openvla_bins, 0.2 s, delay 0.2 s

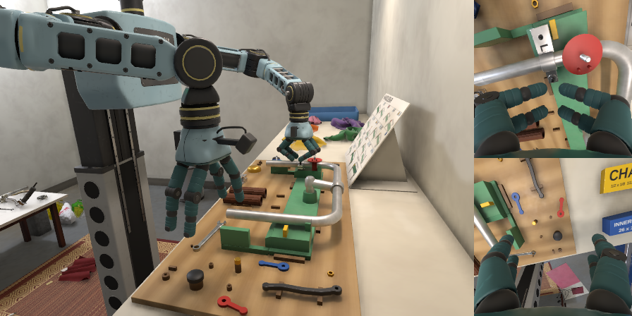R -47 80 476, 5 96 27, -54 25 -80, 112, tips 19 -66 131, 19 66 131, -19 66 131, -19 -66 131. L 199 15 951, 4 97 24, 84 10 -54, 13, tips 19 15 109, 19 -15 109, -19 -14 109, -19 15 109. Base. Camera 364, -6 -96 -26

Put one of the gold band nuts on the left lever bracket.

128 128 128 128 128 128 255 128 128 128 128 128 128 128 128 128 128 128 128 128 128 128 128 128 128 30 128 128 128 128 128 128 128 128 128 128 128 128 128 128 128
